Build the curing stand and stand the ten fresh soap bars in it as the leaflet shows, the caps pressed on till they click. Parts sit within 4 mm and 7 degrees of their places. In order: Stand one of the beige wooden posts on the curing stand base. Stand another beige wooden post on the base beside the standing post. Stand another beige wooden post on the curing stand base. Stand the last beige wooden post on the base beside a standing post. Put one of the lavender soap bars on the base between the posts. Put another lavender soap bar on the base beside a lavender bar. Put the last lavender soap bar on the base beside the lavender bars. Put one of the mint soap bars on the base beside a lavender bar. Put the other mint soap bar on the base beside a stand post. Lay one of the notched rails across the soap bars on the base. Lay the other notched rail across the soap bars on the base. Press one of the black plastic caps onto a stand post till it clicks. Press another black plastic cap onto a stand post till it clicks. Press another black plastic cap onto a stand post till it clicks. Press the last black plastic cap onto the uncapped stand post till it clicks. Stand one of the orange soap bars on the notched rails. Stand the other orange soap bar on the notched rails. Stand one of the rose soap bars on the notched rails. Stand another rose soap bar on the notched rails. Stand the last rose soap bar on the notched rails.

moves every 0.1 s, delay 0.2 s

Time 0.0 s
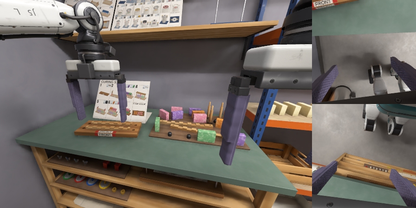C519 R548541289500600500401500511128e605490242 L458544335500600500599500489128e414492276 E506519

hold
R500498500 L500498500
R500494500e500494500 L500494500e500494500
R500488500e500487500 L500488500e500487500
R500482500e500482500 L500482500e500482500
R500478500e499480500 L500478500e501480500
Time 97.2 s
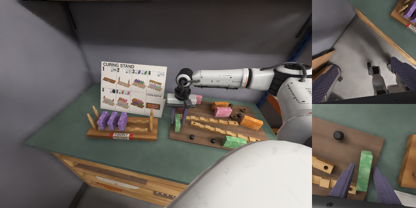C540 R529624358500600500400500507035e596543325 L397536280500600500581500559128e404485206 E464540

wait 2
R500493500
R500481500
R496468505
R490458513e490488507
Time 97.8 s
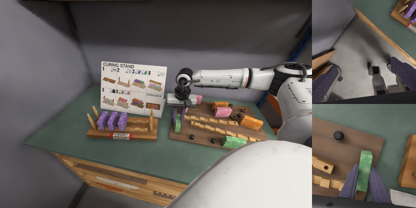C540 R529623357500600500400500507024e596543325 L397536280500600500581500559128e404485206 E464540

R482458521e479486513 Le499497499
R474465528
R466475532
R460482532
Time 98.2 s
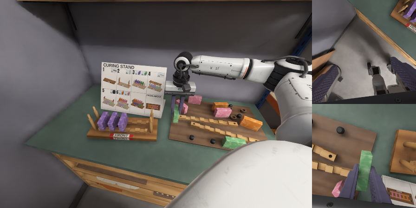C540 R525608363500600500400500507024e591539328 L397537280500600500581500559128e404485206 E464540

R455489526
R450493517501499500500
R448495504
R448496490e459493503
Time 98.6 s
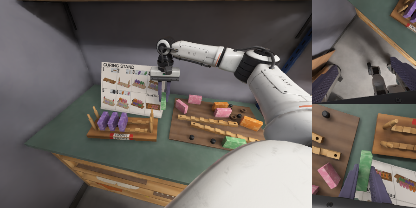C540 R508599376500600499400500507024e571536336 L397537280500600500581500559128e404485206 E464540

R452498477
R457501468
R463509463
R469518461
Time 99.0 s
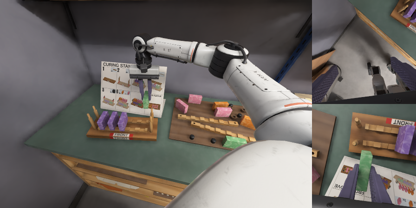C540 R486597372501600500400501506024e552533338 L397536280500600500581500559128e404484206 E464540

R478525468
R488528480
R494525491
R498519497
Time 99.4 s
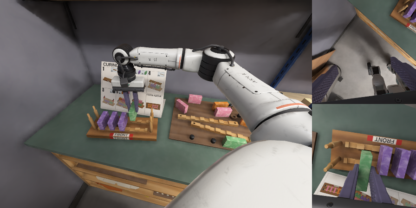C540 R472604356501600501400501506024e544536337 L397536280500600500581500559128e404485206 E464540

R500512499
R500505500
hold
R500499500500499500500
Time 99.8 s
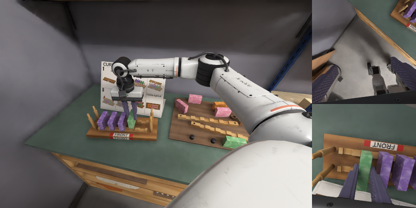C540 R470613354500600500400500506024e543540337 L397536280500600500581500559128e404484206 E464540

hold
hold
R500504500
R500509500
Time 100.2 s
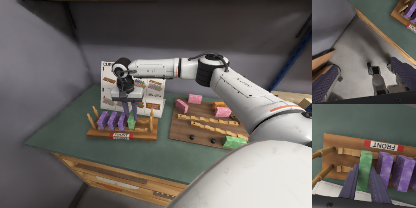C540 R470613354500600500400500505024e543541337 L397536280500600500581500559128e404485206 E464540

R500510500
R500508500
R500506500
R500505500
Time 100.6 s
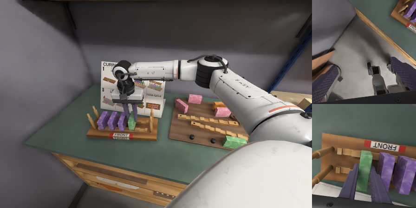C540 R470616354500600500400500505024e543542337 L397536280500600500581500559128e404485206 E464540

hold
hold
R500501500500500500515
hold
